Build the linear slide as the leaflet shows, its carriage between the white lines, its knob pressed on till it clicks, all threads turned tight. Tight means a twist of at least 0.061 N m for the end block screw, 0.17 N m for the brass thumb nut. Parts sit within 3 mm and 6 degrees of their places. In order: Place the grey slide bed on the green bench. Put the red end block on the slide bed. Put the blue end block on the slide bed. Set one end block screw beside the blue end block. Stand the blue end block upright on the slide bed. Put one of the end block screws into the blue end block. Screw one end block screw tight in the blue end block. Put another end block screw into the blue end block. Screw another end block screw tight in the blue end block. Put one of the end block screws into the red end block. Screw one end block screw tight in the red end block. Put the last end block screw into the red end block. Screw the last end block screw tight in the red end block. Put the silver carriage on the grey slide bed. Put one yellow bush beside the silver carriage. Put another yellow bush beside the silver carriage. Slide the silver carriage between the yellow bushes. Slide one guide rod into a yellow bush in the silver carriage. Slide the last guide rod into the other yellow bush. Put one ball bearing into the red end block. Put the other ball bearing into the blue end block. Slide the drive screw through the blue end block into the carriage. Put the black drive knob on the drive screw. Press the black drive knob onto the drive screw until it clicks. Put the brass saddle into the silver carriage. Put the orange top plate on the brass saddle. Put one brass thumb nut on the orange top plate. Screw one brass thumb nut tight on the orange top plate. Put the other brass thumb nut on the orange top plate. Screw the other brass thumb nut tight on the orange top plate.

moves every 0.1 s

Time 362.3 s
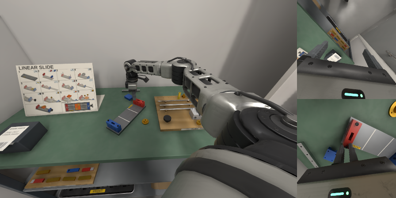C536 R477597387500600500519500402015e534535343 L389538253500600500427500431110e399490182 E457536

R500500500500445500500
R500500500500445500500
R500500500500445500500
R500500500500444500500
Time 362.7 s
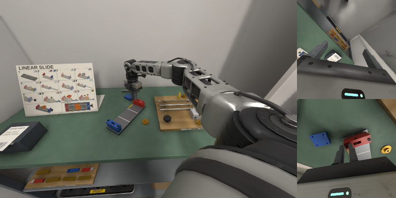C536 R477597387500600500585500448015e534535343 L389538253500600500427500431110e399490182 E457536

R500500500500444500500
R500500500500445500500
R500500500500445500500
R500500500500445500500
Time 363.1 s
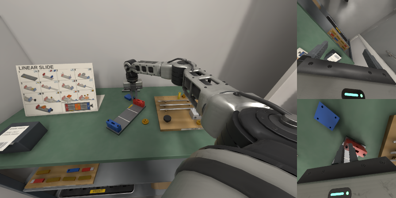C536 R477597387500600500596500528015e534536343 L389538253500600500427500431110e399490182 E457536

R500500500500445500500
R500500500500445501500
R500500500500445501500
R500500500500445500500e499497500
